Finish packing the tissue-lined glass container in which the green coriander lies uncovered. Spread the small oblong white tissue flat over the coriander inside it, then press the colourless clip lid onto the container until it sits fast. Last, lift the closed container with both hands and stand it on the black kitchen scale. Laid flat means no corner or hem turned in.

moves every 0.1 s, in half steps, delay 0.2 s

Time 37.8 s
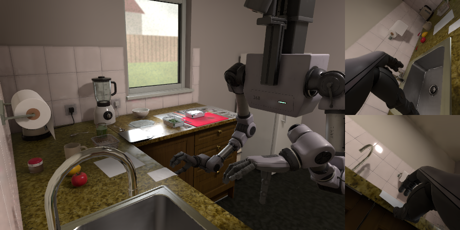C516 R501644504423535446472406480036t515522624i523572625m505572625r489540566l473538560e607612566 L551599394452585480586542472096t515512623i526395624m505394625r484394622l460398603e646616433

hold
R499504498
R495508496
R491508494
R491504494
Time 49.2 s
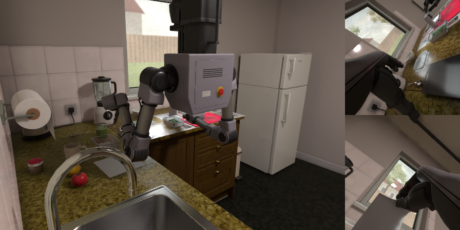C516 R507595666442522578486402517000t515539625i521551626m505548626r489540562l473538557e577618554 L416599588479585548473542414096t515512623i526395624m505394625r484394622l460398603e457616494

R456502588487500489500
R454504589488502491500
R458510580488502491500
R464518567489502493500
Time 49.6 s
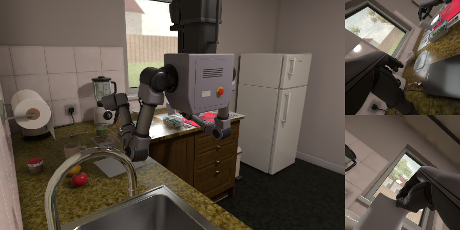C516 R499596682441531575480405523000t515539625i521551626m505548626r489540562l473538557e572618570 L416599588479585548473542414096t515512623i526395624m505394625r484394622l460398603e457616494

R479538539492502495500
R493554511
R507558489495498496500
R514552477493496493500
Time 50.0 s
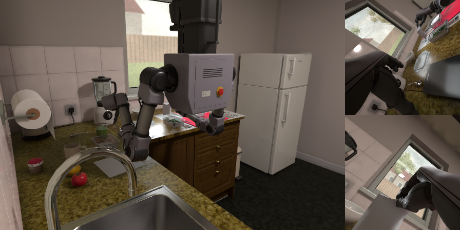C516 R494601694444538574477407530000t515539625i521551626m505548626r489540562l473538557e564616581 L416599588479585548473542414096t515512623i526395624m505394625r484394622l460398603e457616494

R522538470490498492500
R526530465488500491500
R526528463487502489500
R526530465487502489500
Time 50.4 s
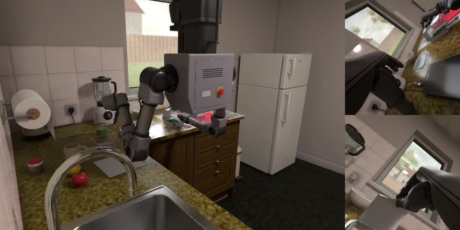C516 R497612689445545571472411535000t515539625i521551626m505548626r489540562l473538557e567617577 L416599588479585548473542414096t515512623i526395624m505394625r484394622l460398603e457616494

R522532468485502491500
R520530471485504491500
R518528475488504491500
R515524479491504494500
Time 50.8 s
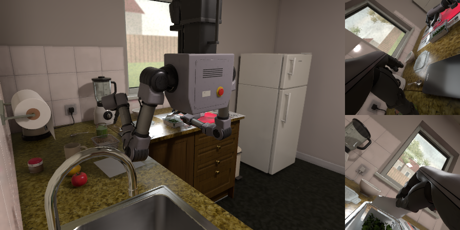C516 R502618681450556566466417545000t515539625i521551626m505548626r489540562l473538557e573618570 L416599588479585548473542414096t515512623i526395624m505394625r484394622l460398603e457616493

R509514488495502496500
hold
hold
R504504495496502498500
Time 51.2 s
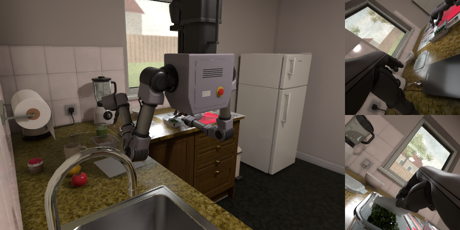C516 R505623678454562564464421550000t515539625i521551626m505548626r489540562l473538557e575618565 L416599588479585548473542414096t515512623i526395624m505394625r484394622l460398603e457616494

R507510489490502495500
R508516483487502489500
R507516481485500488500
R507514481485500491500
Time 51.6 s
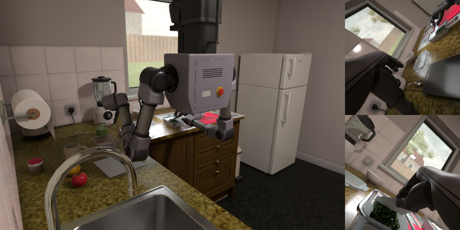C516 R506624676456566561462425554000t515539625i521551626m505548626r489540562l473538557e575618564 L416599588479585548473542414096t515512623i526395624m505394625r484394622l460398603e457616494

R508512486489502493500
R505506492492502495500
hold
R500500500
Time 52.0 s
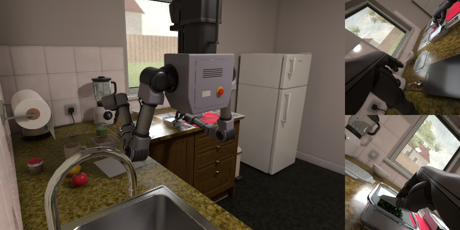C516 R508628672462574555458433561000t515539625i521551626m505549626r489540562l473538557e576618562 L416599588479585548473542414096t515512623i526395624m505394625r484394622l460398603e457616494

hold
hold
R502500503500504500500
R501500506500506500500
hold
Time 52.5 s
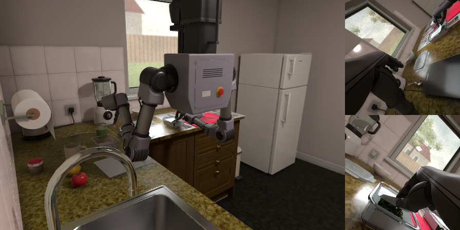C516 R508628672462575555458433562000t515539625i521551626m505549626r489540562l473538557e576618562 L416599588479585548473542414096t515512623i526395624m505394625r484394622l460398603e457616494

R499498503502502499500
hold
hold
R500500500
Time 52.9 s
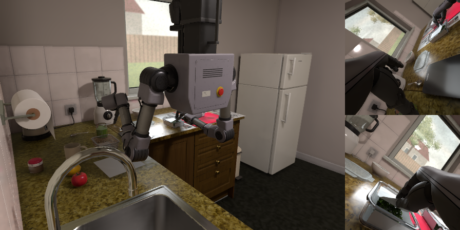C516 R508628673464575556459433563000t515539625i521551626m505549626r489540562l473538557e574618562 L416599588479585548473542414096t515512623i526395624m505394625r484394622l460398603e457616494

Rt500503498i500499499m500502499r500500501
Rt500497499i501509501m500509500r500500502l500500502
Rt500492500i501510500m500513500r500500503
Rt500491500i501512500m500512500r500500503l500500502
Rt500494500i501505499
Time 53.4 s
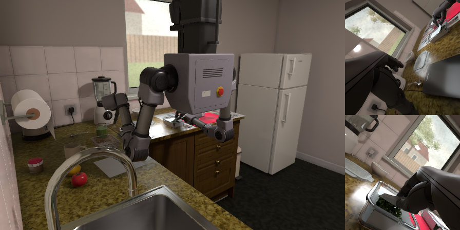C516 R508627673464574556459433562001t515538624i521555626m505554625r489540564l473538558e574618562 L416599588479585548473542414096t515512623i526395624m505394625r484394622l460398603e457616494

hold
hold
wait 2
R504494495
R507490489
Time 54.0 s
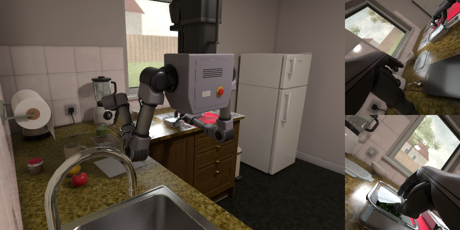C516 R508628673464574556459433562017t515531624i522562625m505563625r489540566l473538559e574618562 L416599588479585548473542414096t515512623i526395624m505394625r484394622l460398603e457616494

R509488485
R511488484
R515480482
R517474478
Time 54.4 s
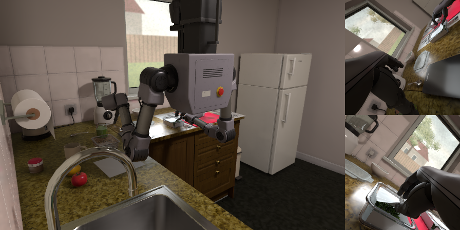C516 R510625671464574556459433562017t515531624i522563625m505563625r489540566l473538559e576618560 L416599588479585548473542414096t515512623i526395624m505394625r484394622l460398603e457616494

R518472472
R518470472
R517464478493500497500
R515456482489498493500
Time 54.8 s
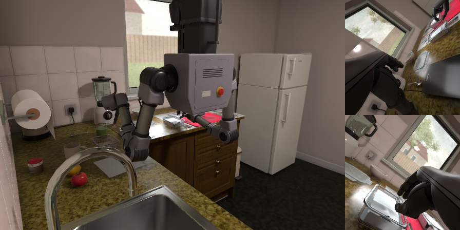C516 R513620666464574556460433562017t515531624i522563625m505563625r489540566l473538559e579618556 L416599588479585548473542414096t515512623i526395624m505394625r484394622l460398603e457616494

R511448484484496489500
R509444485480496486500
R508452490481496488500
R506466494486496492500
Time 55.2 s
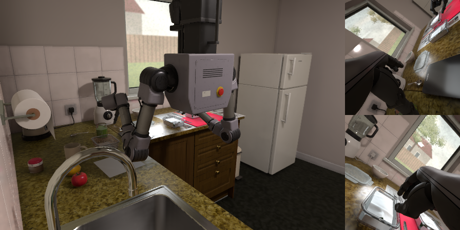C516 R516611661468581549455442567017t515531624i522563625m505563625r489540566l473538559e582617557 L416599588479585548473542414096t515512623i526395624m505394625r484394622l460398603e457616493

R504484495492498495500
R501496497
hold
hold
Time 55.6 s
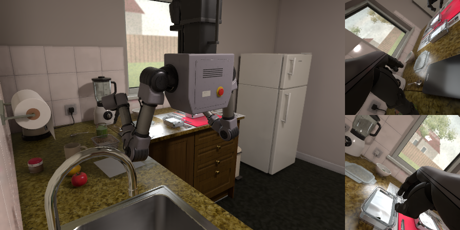C516 R518605660471587541451450571017t515531624i522563625m505563625r489540566l473538559e582617565 L416599588479585548473542414096t515512623i526395624m505394625r484394622l460398603e457616494

hold
Lm500507500r500502500
Lm500533494r502520501l502508504
Lm500555473r504552487l508536505
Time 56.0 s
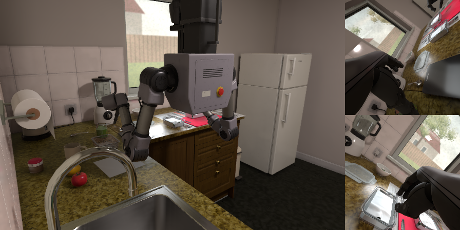C516 R518605660471587541451450571017t515531624i522563625m505563625r489540566l473538559e582617566 L416599588479585548473542414096t515512623i526395624m505394625r484394622l460398603e457616494

Li500501500m500551457r505562457l512560485
Lm500528461r503542447l510553458
Lm500509478r500514460l505527455
Lm500503491
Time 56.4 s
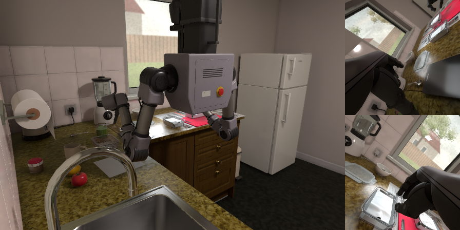C516 R518605660471587541451450571017t515531624i522563625m505563625r489540566l473538559e582617565 L416599588479585548473542414073t515512623i526396625m505453591r489456594l471449600e457616494

Lm500500494r500500495l500499490
Lr500500498l500499496
Rt500496501i500506502m500496498
Rt500483502i502520503m500485486 Ll500500499
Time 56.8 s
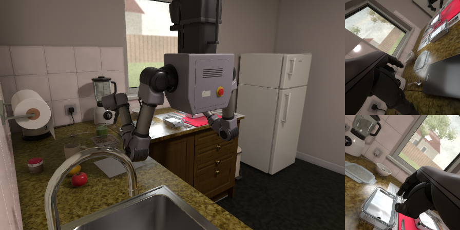C516 R518605660471587541451450571017t515531624i522563625m505563625r489540566l473538559e582617565 L416599588479585548473542414071t515512623i526396624m505457575r489460567l473463562e457616494

Rt500468501i503533501m500480468 Ll500500499
Rt500463498i503534497m500485457
Rt500473496i502523496m500496466
Rm500501482
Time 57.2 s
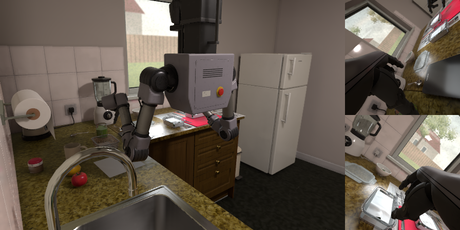C516 R518605660471587541451450571044t515508627i524589628m505544601r489540566l473538559e582617565 L416599588479585548473542414072t515512623i526396624m505456574r489460566l473462560e457616494

Rm500501494
hold
hold
hold
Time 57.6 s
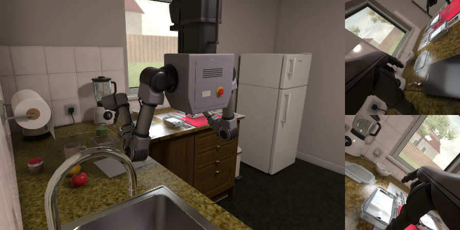C516 R518605660471587541451450571071t515489623i526605624m505544575r489540566l473538559e582617565 L416599588479585548473542414072t515512623i526396624m505456574r489460566l473462559e457616494

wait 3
R492508502498496497500t500508502i499495501 L497506507497502499500t500499500i499505501
R480520505493490493500t500511502i499491501 L495512510493504497500t500496501i499509501
R466536509487484487500t501513502i499489501 L492516517493506497500t500492501i499511501
R458548512485478483500t501512497i499490500 L490518518492506495500t500490501i499511499
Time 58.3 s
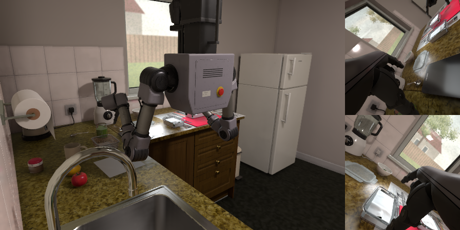C516 R517606660472588539448452571066t515492624i526602625m505543575r489540566l473538559e581617566 L416600589480586547472541413069t515511623i526399625m505456574r489460566l473462559e457615494

R452550510484476482500t500511492i499490495 L490522522490506495500t500489500i499511494
R449550508481474481500t500510489i499490491 L489528528487508494500t500490497i499510490
R448542506483472484500t500509487i499490487 L488530531487510494500t500489492i499510487
R451534504487468487500t500509491i499491489 L488530531486512492500t500489488i499509490
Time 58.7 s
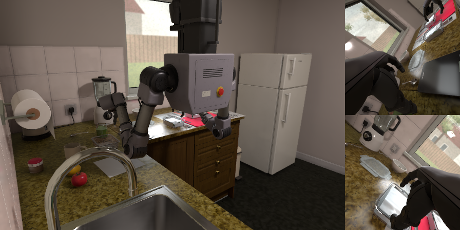C516 R508616661478594525433467566042t515508620i524587623m505543575r489540566l473538559e573617572 L414605593485590542469536412049t515499624i524415622m505456574r489460566l473462559e454615500

R455526499488466488500t500504494i500496493 L494526529488514491500t500490487i500504494
R454520498487466489500t500503498i500496497 L496522528489514493500t500492492i500499499
R453516496488468491500t500502499m500500499r500500499 L498520527489514493500t500494499i499507498m500500499r500500499l500500499
R454512493489466493500t500501500r500499500 L501518528489514493500t500501499i500502500m500501500r500499500l500500501
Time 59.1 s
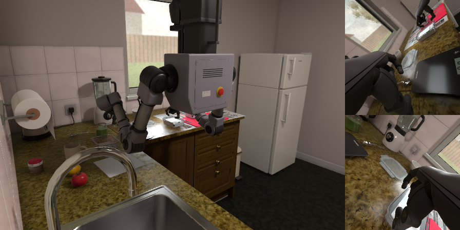C516 R497623661484598511416480551028t515517608i524577610m505543575r489540566l473538559e563616581 L412611599494594534463530412030t515485611i524424610m505456574r489460566l473462559e451612509

R456506489491464496500 L502514527489514493500t500499499r500500501l500500501
R459502490493464497500 L506512525490514492500t501494497i500506498m500500499r500500499l500500499
R460500489494464499500m500500501 L507510524490516492500t500501499i500499500m500499500r500501500l500500499
R459496487493464500500r500501500 L507508524490516492500t500500499i500499500
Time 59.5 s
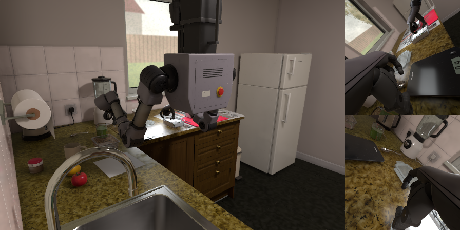C516 R488626659487599500405488529026t515518608i523574610m505543574r489540566l473538559e554612589 L413615604502596526455524414026t516482609i523426610m505457574r489460566l473462560e449608519

R461490486493464500500 L509506523490516492500t499502500i500496501m500500501r500500501l500500501
R461486486494464501500 L511504522493516493500
R465486484495466503500 L511502522493516493500i500499500
R466484483495464508500 L511502519493516493500
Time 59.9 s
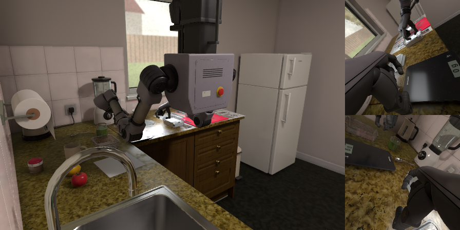C516 R479625656489599492401489503026t515518608i523574610m505543575r489540566l473538559e546607595 L415616609511598519446522418025t515481608i523427609m505456574r489460566l473462559e446604527

R466480483495464508500 L513500518493516493500
R469476484497464507500 L512498516494516494500
R471476483497466507500 L510496513495512496500
R473478486497468507500 L508498509495508496500
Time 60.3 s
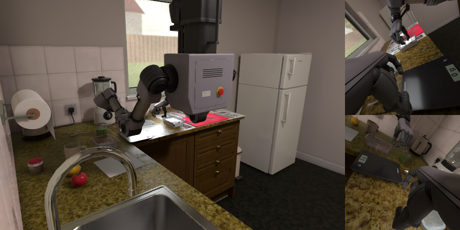C516 R472621652488598486404485477026t515518608i523574610m505543575r489540566l473538559e540602601 L418617613518598512438521424025t515481608i523426609m505456574r489460566l473462560e445599534

R479484489497476507500 L507498507498508497500
R486488492498484504500 L506500506498506497500
R492494495499492503500 L504500502499504498500
L501500502
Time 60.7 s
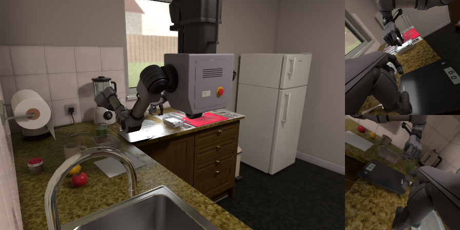C516 R467617650487597482411480458026t515518608i523574610m505543575r489540566l473538559e534596605 L420616615521597508433521428025t515481608i523426609m505456574r489460566l473462560e444596538

R500502500
hold
hold
hold
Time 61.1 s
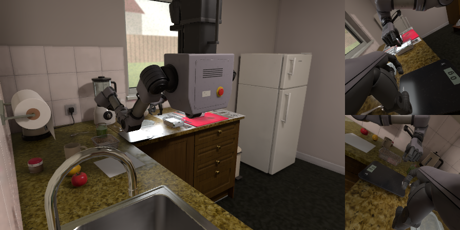C516 R466616649486597481413479456026t515518608i523574610m505543575r489540566l473538559e533595606 L420616615522597508433521429025t515481608i523426609m505456574r489460566l473462560e443595539

B503498500
B511493500
B523486500
B536478499
B545472499
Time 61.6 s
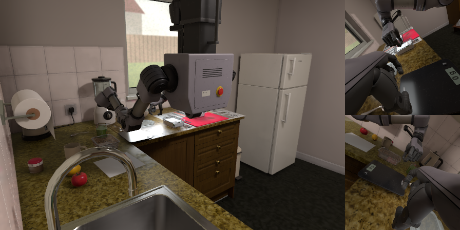C516 R466617652486597481413479456026t515518608i523574610m505543575r489540566l473538559e533596608 L420617617522597508433521429025t515481608i523426609m505456574r489460566l473462560e443595541

B550469499
B552468499
B551469499
B548471500
